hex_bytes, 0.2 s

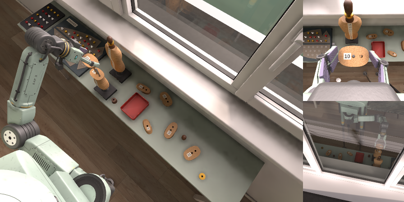R -292 697 510, 32 88 35, 73 0 -68, 85. Base. Camera 1006, -2 92 40, 100 2 0

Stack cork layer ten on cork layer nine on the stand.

7F47FA803800800800517800800800
